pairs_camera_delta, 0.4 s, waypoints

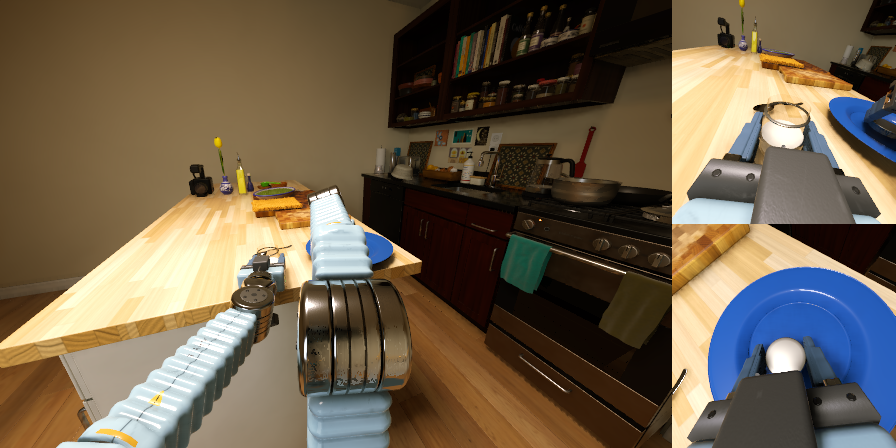R 20 60 691, 18 47 87, 96 11 -26, 54. L -177 97 592, -15 -25 96, 99 -5 14, 58. Camera 1189, 0 -95 -32

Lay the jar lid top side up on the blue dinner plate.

R: position x=+4 y=+8 z=+5 rotation rx=+0.2 ry=+0.5 rz=-1.0 grip=+22 | L: position x=-1 y=+0 z=-1 grip=+28
